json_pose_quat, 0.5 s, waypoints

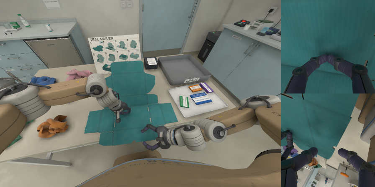R 226 -56 43, 30 67 -68, -91 -1 -40, 40, tips 0 -29 146, 0 28 147. L 397 31 18, 17 -22 -96, 3 97 -22, 0, tips 0 6 143, 0 -7 147. Base. Head -10 50. Camera 95 -14 560, 63 -11 -77, -17 -99 0
{"right": {"position": [0.226, -0.056, 0.043], "rotation": [0.383, -0.700, 0.592, 0.112], "gripper": 0.040, "thumb": [0.000, -0.029, 0.146], "index": [0.000, 0.028, 0.147]}, "left": {"position": [0.397, 0.031, 0.018], "rotation": [0.086, 0.005, 0.990, -0.113], "gripper": 0.000, "thumb": [0.000, 0.006, 0.143], "index": [0.000, -0.007, 0.147]}, "base": [0.000, 0.000, 0.000], "head": [-0.173, 0.874]}

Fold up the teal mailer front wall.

{"right": {"position": [0.226, -0.055, 0.022], "rotation": [0.386, -0.690, 0.603, 0.105], "gripper": 0.039, "index": [0.000, 0.027, 0.147]}, "left": {"position": [0.397, 0.031, 0.012], "rotation": [0.087, 0.006, 0.990, -0.112], "thumb": [0.000, -0.010, 0.135], "index": [0.000, 0.025, 0.127]}}
